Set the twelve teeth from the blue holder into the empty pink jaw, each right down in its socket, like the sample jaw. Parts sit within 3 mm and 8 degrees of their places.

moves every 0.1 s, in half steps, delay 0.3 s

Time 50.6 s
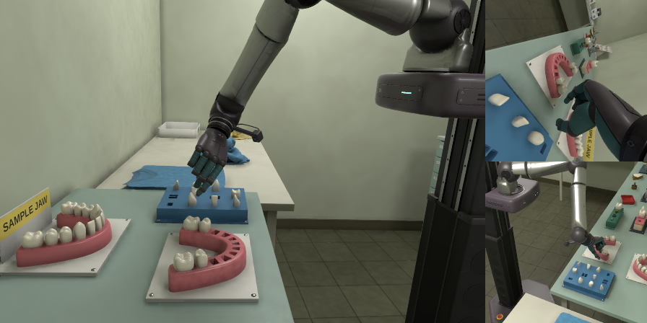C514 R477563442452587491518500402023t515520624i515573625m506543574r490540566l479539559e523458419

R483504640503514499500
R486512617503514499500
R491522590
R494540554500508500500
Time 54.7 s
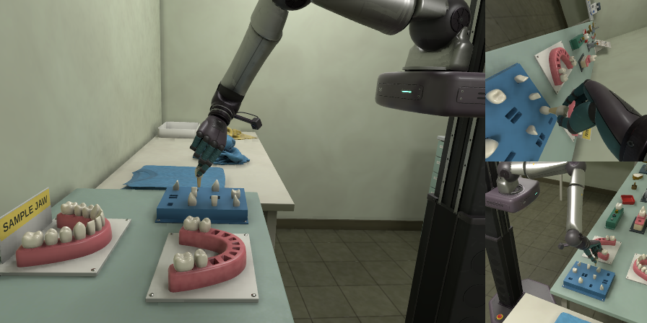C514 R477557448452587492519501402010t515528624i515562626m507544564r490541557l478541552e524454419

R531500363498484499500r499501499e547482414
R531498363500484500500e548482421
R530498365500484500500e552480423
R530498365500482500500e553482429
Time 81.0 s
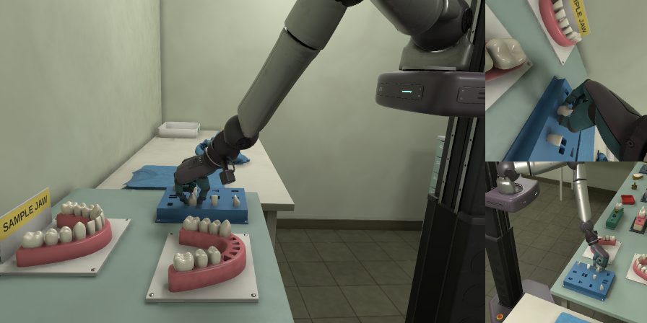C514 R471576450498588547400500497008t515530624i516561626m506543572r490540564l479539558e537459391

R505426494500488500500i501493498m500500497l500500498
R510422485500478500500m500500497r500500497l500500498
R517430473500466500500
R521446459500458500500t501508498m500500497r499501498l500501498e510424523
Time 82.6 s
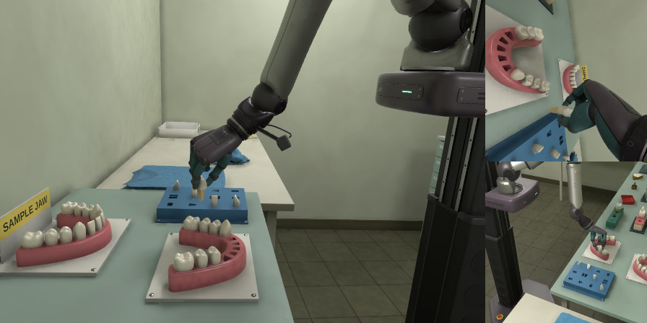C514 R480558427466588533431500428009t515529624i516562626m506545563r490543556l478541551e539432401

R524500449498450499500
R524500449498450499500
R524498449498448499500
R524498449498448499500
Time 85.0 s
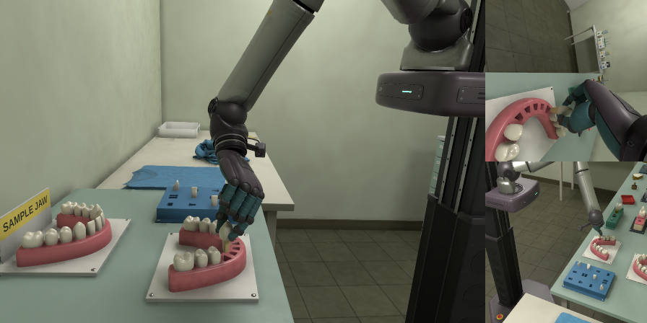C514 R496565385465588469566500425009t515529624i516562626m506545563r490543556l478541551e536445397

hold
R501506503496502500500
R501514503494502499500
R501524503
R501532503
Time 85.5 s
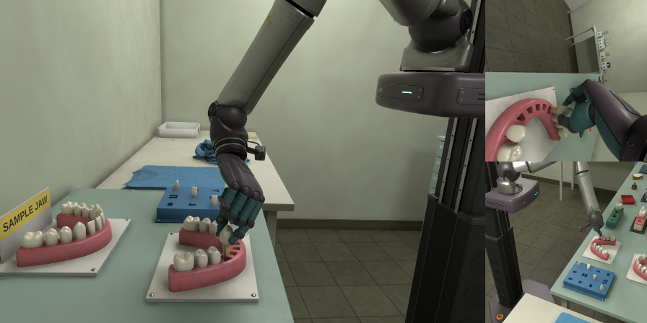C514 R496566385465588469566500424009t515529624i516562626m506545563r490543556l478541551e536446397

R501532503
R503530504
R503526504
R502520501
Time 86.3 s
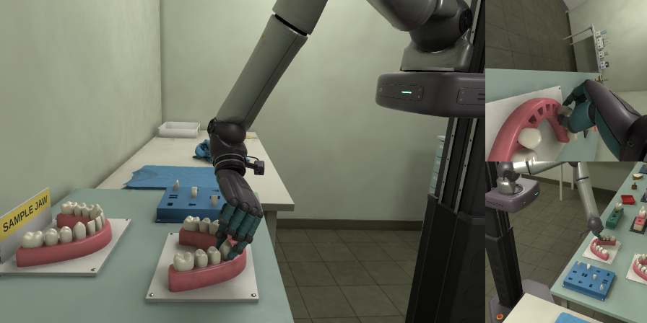C514 R496574385465588467565497424009t515529624i516562626m506545563r490543556l478541551e533453399

Rt503512497i502488496
Rt502514496i502486495
Rt502511497i502489496
R502500501t501504499i501496499
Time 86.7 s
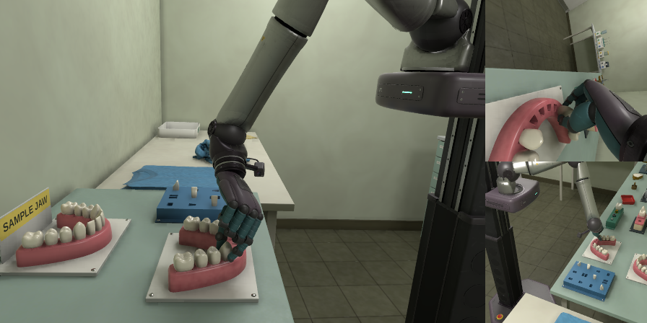C514 R496574385465588467565498424008t515530624i515561626m506545563r490543556l478541551e533453399

R502496501t500499500i500501500
R502486501t500496500i499503500
R502472505500502500500t500495500i499505500
R500450522500510500500t500494500i499507500m500500502r500499502l500499502
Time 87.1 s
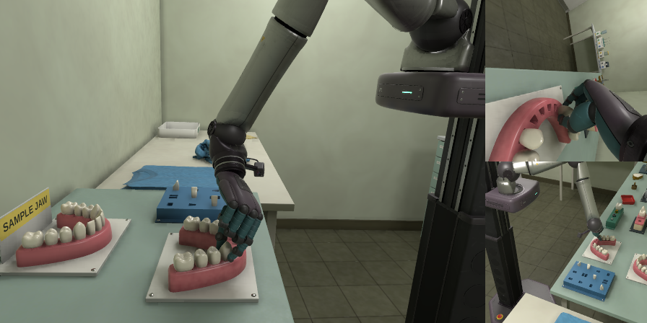C514 R496574385465588467565498424009t515529624i516562626m506545563r490543556l478541551e533453399

R497436544500518500500t500498500i500505500m500499507r500498507l500498506
R492440579500526500500m500500505r500498506
R487454611501532498500m500500503r500499503l500499503
R485472632503536499500m500500502r500500502l501500502
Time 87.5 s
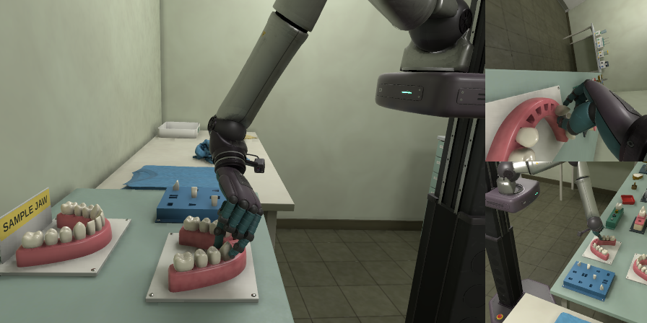C514 R496569388464588469562498422018t515523624i515569626m506544566r490541559l478540554e534448400

R483484640503538499500i500499500r500500502e471492559
R482492642502540501500m500500502l501500502e470500561
R481496644502540501500m500500502r500500502
R483498645503540499500m500500502l500500501
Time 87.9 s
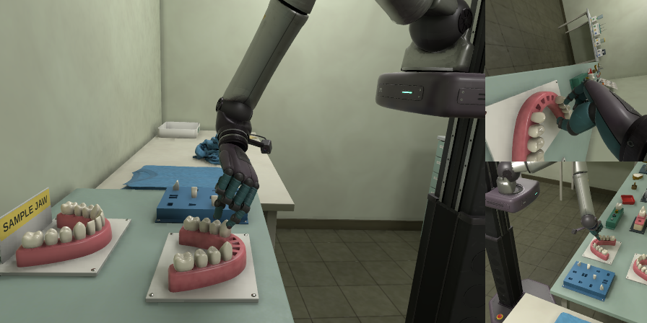C514 R493563403460588475549498413018t515524624i515570626m507544570r490541563l478539558e531442408

R483498645503540499500m500500502
R483502645503540499500m500500502
R483506640503538499500m500500502
R486516617503532499500
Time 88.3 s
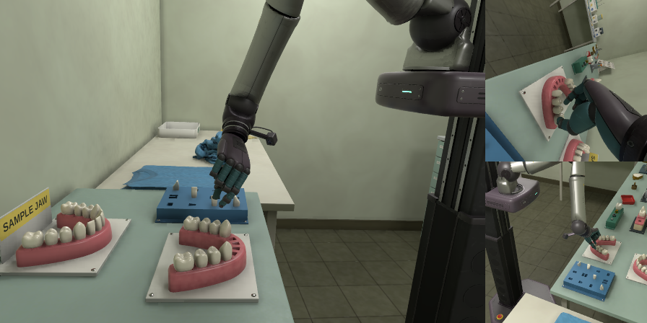C514 R490563426456588486529499404017t515524624i515569626m507543572r490541565l479539559e526443418

R490528587500526500500
R493544553500518500500e484546530
R498556526e485554524
R500556509e489552508
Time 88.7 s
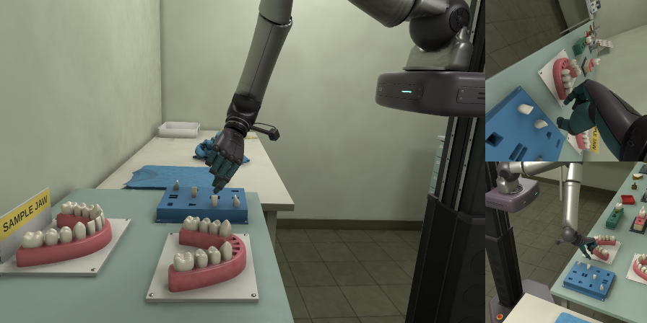C514 R487564447454589496510500400017t515524624i515569626m507543574r490541566l479539559e522446430

R503546504e492538511
R502530501e495526504
R502516501
hold
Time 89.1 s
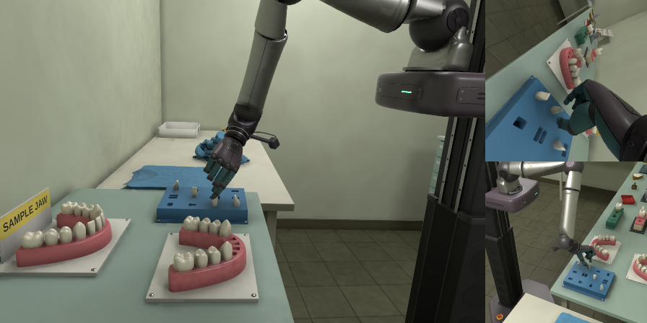C514 R486572452454589498504500400017t515524624i515569626m507543574r490541566l479539559e520454433

hold
hold
R503504499500498500500t500504500i500494500
R504506500
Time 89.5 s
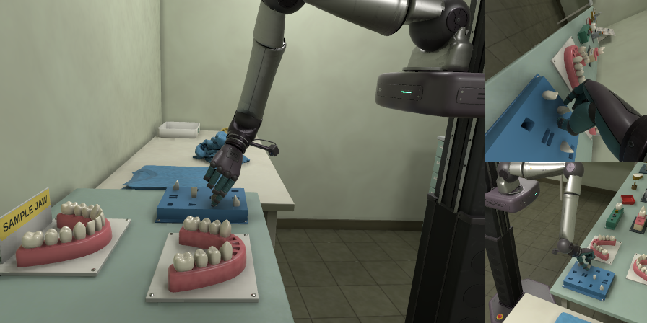C514 R486575452454589498504500400017t515524624i515569626m507543574r490541566l479539559e520456433

Ri500494500
Rt500503500i501494500
Rt500503501i501494500
Rt500503500i501493499
Rt500504500i501492499
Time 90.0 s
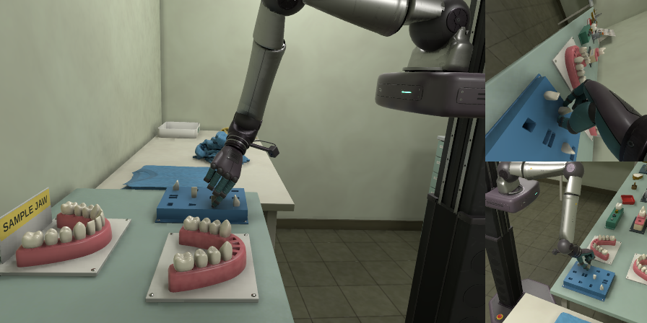C514 R486576451454589498505500400011t515528624i515564626m507543574r490541566l479539559e520456433

Rt500502499i500496499
R501494503t501508498i502492497m500500499r500500499l500500499
R501482503t501514496i502486495m500500497r500500497l500500497
R501460503t502518494i503482493l501500497
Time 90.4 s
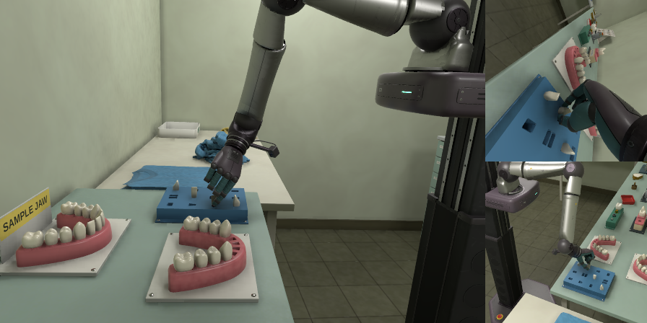C514 R486576451454589498505500400006t515530625i515559626m507543574r490541566l479539559e520456433

R503438499500498500500t501513496i502488496m500500497r500500497
R507426483500488500500t500508498i501492498m500500497r500500497l501501498
R511422461500476500500m500500497l501501498
R517432430500464500500m500500497r500500497l500500498
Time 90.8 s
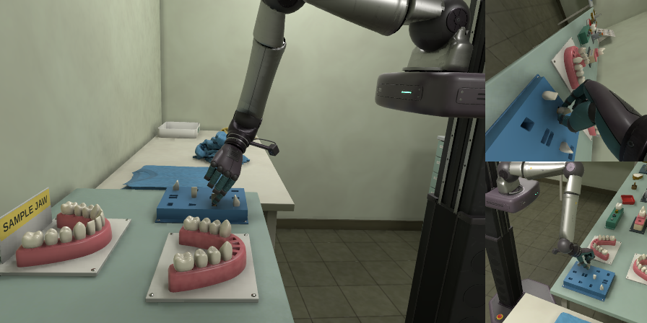C514 R486573452454589498505500400004t515532624i516558625m507544571r490541563l479539557e521453432

R522446401500454500500t501508498m500500497l500500498
R526464381500450500500
R527478372500446500500m500500497r500501498l500501498e529484418
R528488370500446500500
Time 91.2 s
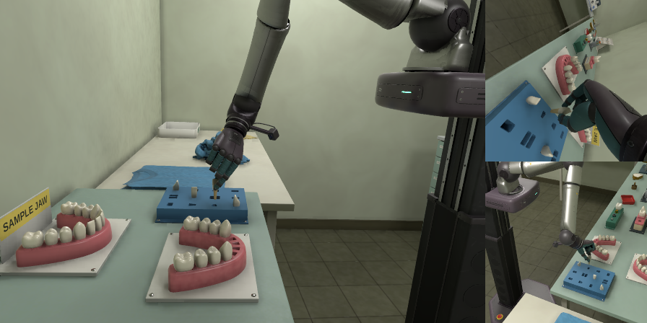C514 R488560443455589491520500402005t515531624i516559626m507544567r490540559l479540554e524443426

R528494370500446500500
R528496370498446499500m500501499r499501499l500501499
R528498370498446499500
R528500370498446499500
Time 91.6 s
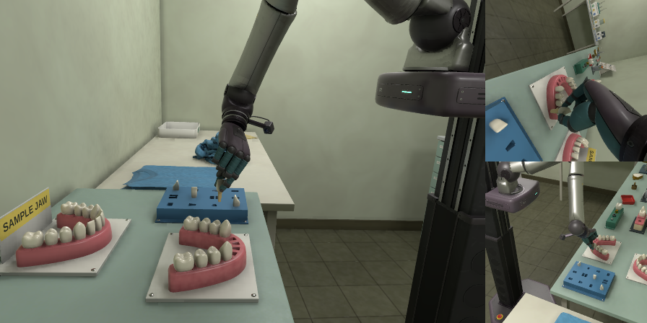C514 R492558425459589480544501410005t515531624i516559626m507544565r490541558l479541552e529441413

R526504373500446500500
R523508392500446500500
R517516421500448500500
R510528455500454500500
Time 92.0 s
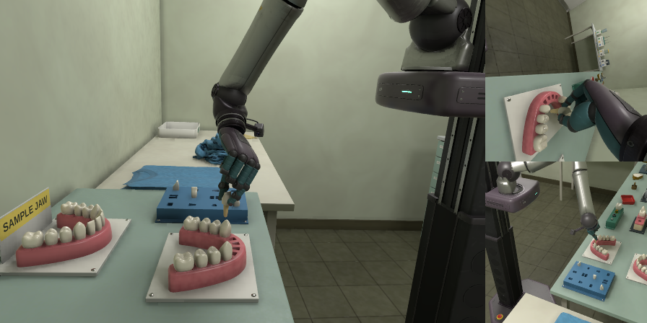C514 R496558403467589469568500427006t515531624i516559626m507545564r490542557l478542551e534441403

R504538480500464500500
R503538495500476500500
R502530501
R502520501
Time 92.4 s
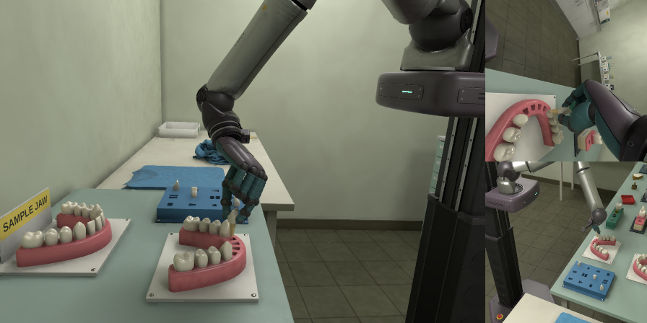C514 R499561390477589461586500449006t515531624i516559626m507545564r490542557l478542551e535447398

hold
R502506501
hold
R501500503
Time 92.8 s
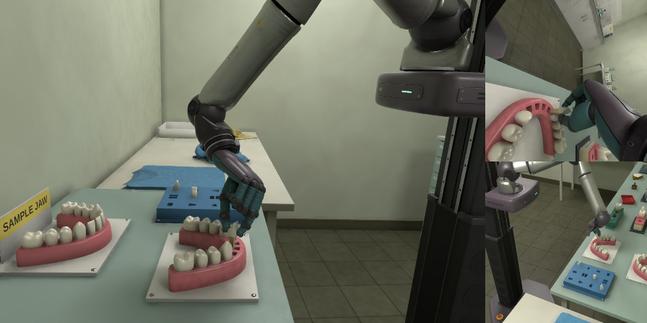C514 R499566390480589460589500455006t515531624i516559626m507545564r490542557l478542551e534451398

hold
hold
hold
R501498503498500495500
R501498503497500489500
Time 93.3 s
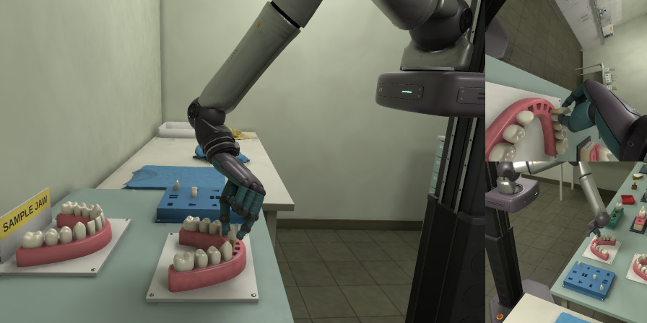C514 R499567390480589459589500455006t515531624i516559626m507545564r490542557l478542551e534451398

R503504504497500489500
R503510504
R503522504
R503528504
R501532503
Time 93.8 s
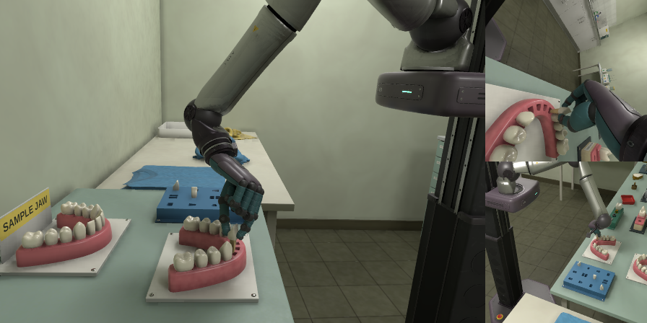C514 R499567390484589458589495455006t515531624i516559626m507545564r490542557l478542551e533453399

R502530501
R502526501
R504520502
hold
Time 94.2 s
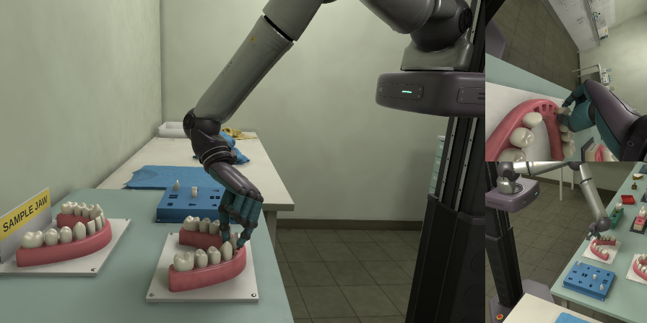C514 R499572390484589458589495455006t515531624i516559626m507545564r490542557l478542551e531457400

hold
Rt503508498i502490497r500501500
R502502501t503510498i502489496m500500499r500501499
Rt503512497i502487495
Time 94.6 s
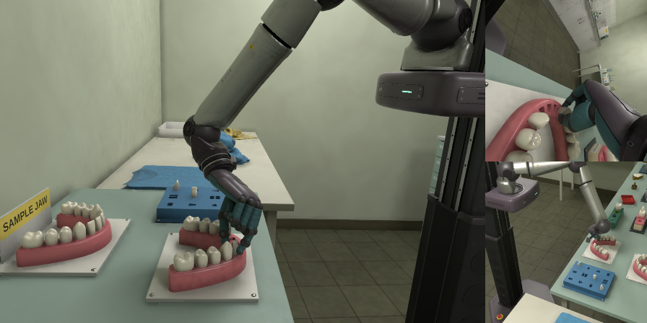C514 R499574390484589458589495455005t514531624i516559626m507545564r490542557l478542551e531459400

Rt503514496i502486494
Rt503511497i502489496
R502500501t501504499i501496499
R502496501t500499500i500501500
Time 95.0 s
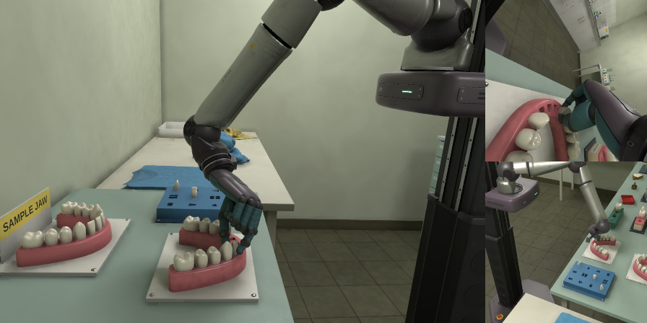C514 R499574390484589458589495455005t514532624i516558626m507545563r490543556l478542551e531459400

R502486501t500496500i499503500
R500474504498502499500t500494500i499505500
R497452519500510500500t500490500i499511500m500499505r500498504l501498502
R491438538500520500500t501495500i500508500m500499504r500499504l501497503
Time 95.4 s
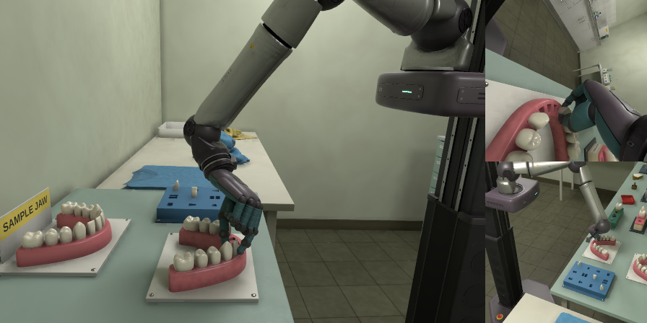C514 R499574390484589458589495455008t514530624i516561626m507545563r490543556l478542551e531459400

R480440568499532502500t501499500m499499508r500500505l500498505e496448525
R470454595499540502500r500499505
R466472613501546503500m500500506r500499505l500500503
R462484620501548503500m500500502r500499503
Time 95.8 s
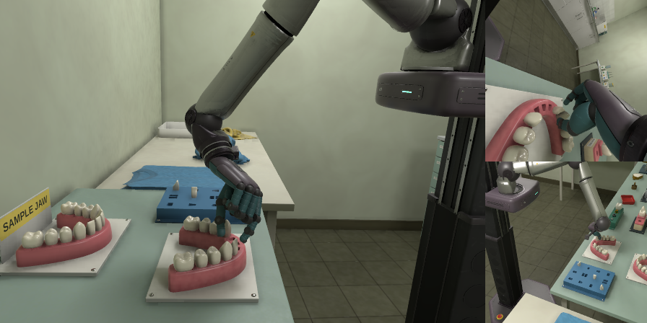C514 R497565396479589460584495446018t515523624i515570626m506543570r490542561l478539555e531452402

R461492622501548503500m500500502r500500502l501500502
R461496622501548503500
R461498622501548503500r500500501l501500502
R461498622501548503500l500500501
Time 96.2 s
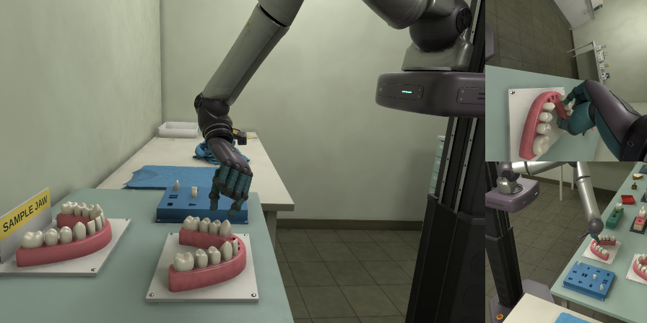C514 R491563412470589466570496428018t515524624i515570626m506543573r490540565l478539558e527449411

R461498622501548503500
R461498622501548503500
R459498621504548502500
R459500621504546502500
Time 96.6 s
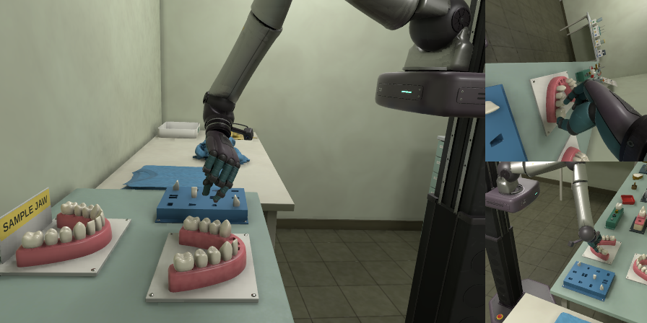C514 R484562431461589475549497413018t515524624i515570626m506543574r490540566l479539559e523449423

R459502621504546502500
R461506617501546503500e490518562
R469516599501540503500
R474528575501532503500
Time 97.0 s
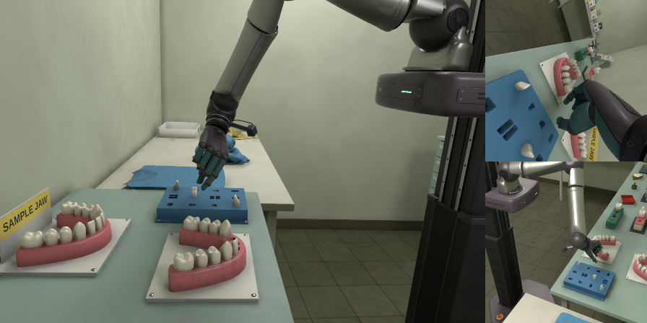C514 R477563450456589487525499403018t515524624i515570626m506543574r490540566l478539559e521450434

R486544544502520501500
R493556521502512501500
R501556507
R502546501
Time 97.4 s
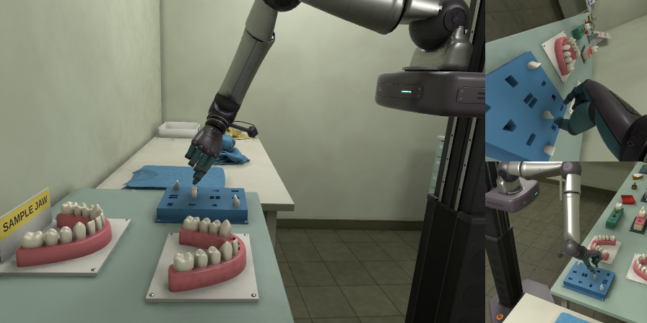C514 R472566464454589496506499400018t515524624i515570626m506543574r490540566l478539559e519454442

R503530499
R500516500
hold
hold
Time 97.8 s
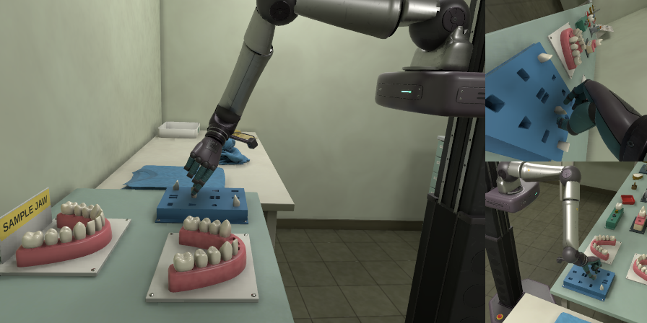C514 R472574465453588498504500400018t515524624i515570626m506543574r490540566l478539559e519460444

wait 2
R503502499t500504500i500494499
R503506499
Rt500504500i500494500
Rt500504500i500496500
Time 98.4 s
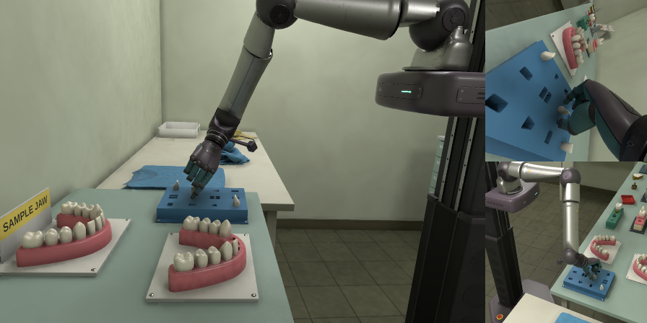C514 R472575465453588498504500400016t515525624i515569626m506543574r490540566l478539559e519461444

Rt500504500i500496500
Rt500504500i500495500
Rt500504500i500495500
R502498501t500504500i501495500
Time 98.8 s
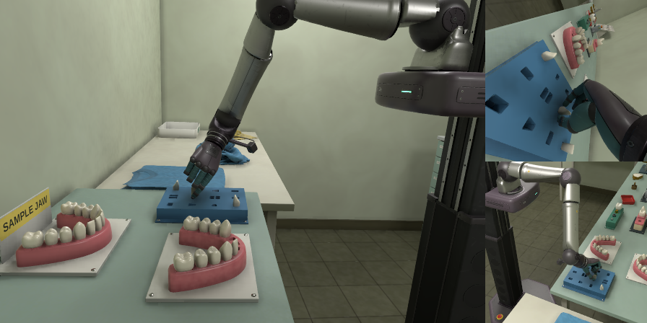C514 R472576465453588498504500400009t515530624i515563625m506543574r490540566l478539559e519462444

R502492501t501505499i501494498
R502480501t501511496i502488495m500500497r500500497l501501498
R502460501t501514495i502486494
R504440497500502500500t501509497i501492497m500500497r500500497l501501497
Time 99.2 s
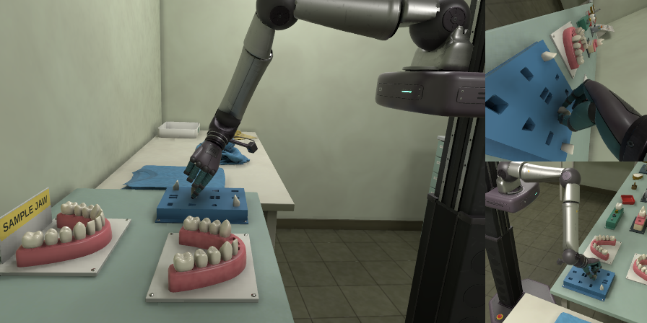C514 R472576465453588498504500400005t515532625i515561626m506543574r490540566l478539559e519462444

R510426481500510500500t501507498i501495498m500500497r500500497
R518420457500522500500m500500497r500500497l500500498
R532430422500536500500m500500497r500500497l500500498
R546444391500546500500m500500497r500500497l500500498
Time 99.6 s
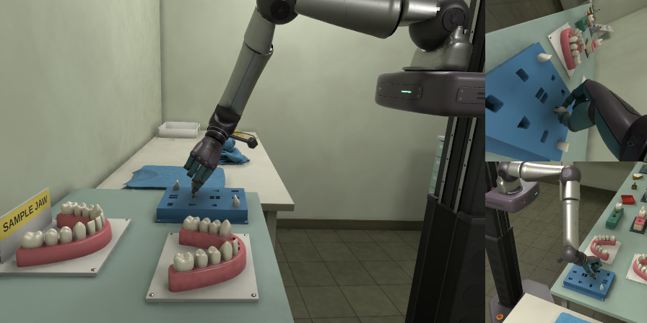C514 R472570465453588498503500400004t515532624i516560625m506543571r490540563l479540557e519455442

R554464370500552500500m500500497l500501498e547412389
R561478363500552500500t501508498i501491498m500500497r500501498l500501498e553426386
R562490361500554500500t501510497i502490497m500500497r500501498l500501498e559442384
R562496361500554500500t501508498i501492498m500501498l500501498e564452382
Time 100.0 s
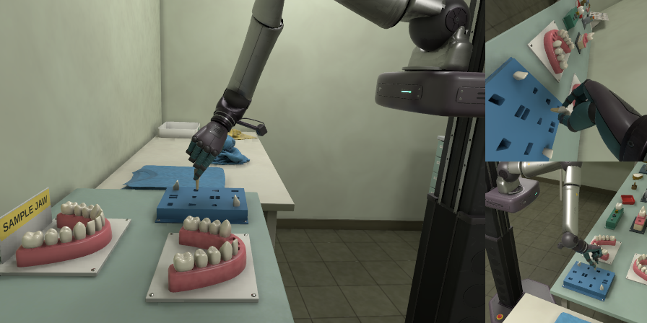C514 R476559453454588507485500401005t515532624i516560625m507544567r490540559l479540554e524440429

R561498363501554498500t501510497i501490497m500501498r500501498e574462376
R561498363501554498500t501512496i501489496e586470371
R560500364500554500500t501513496i502487496r499501499e598482364
R558502368500554500500t501511496i502489496r499501499e613494363
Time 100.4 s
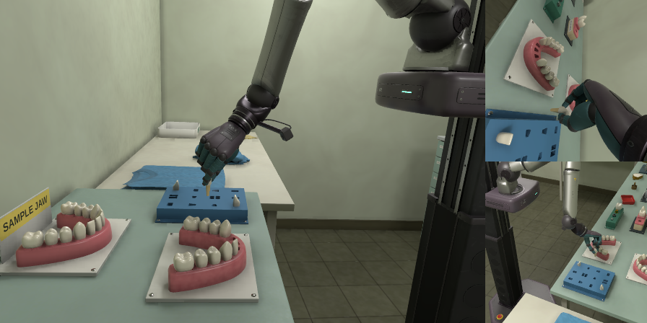C514 R485558432457588520457500410005t515533624i516560625m507544564r490541557l478542551e534431411

R550508391500554500500t501509497i502490497
R537516416500552500500t501511496i502489496
R523528451500546500500t501510497i501491497r500501500
R511538474499538502500t500506498i500494498
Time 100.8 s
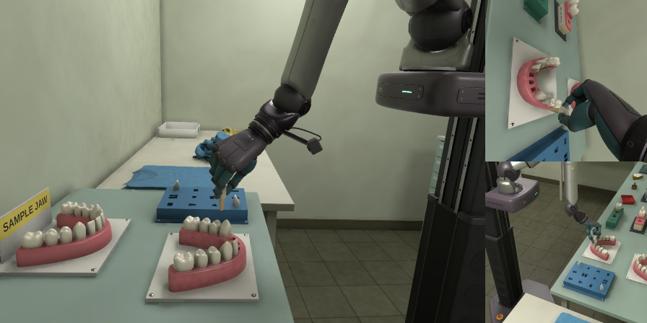C514 R494558411465588532433500426004t515533624i516560625m507545563r490542556l478542551e550429390

R505538491t501506499
R503532499
R501520503500504500500
R501512503
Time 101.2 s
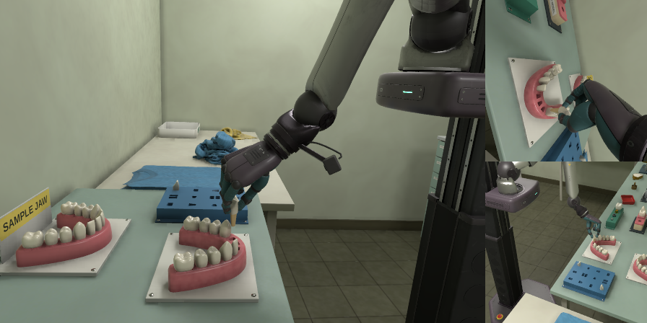C514 R498563402475588539416500445005t515532624i516560625m507545563r490543556l478542551e560435378

hold
hold
hold
hold
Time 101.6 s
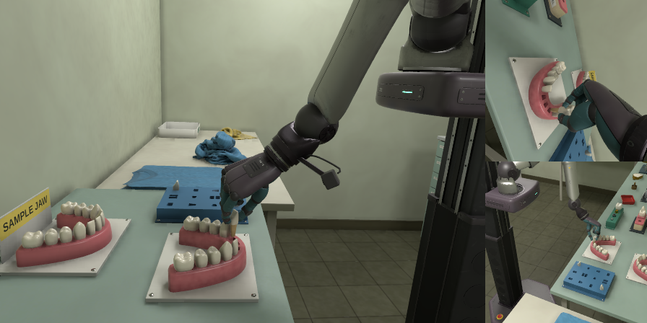C514 R498566402475588540415500447005t515532624i516560625m507545563r490543556l478542551e560438377

R501506503500502500500
R500514504500504500500
R500526504
R501532503
R501534503
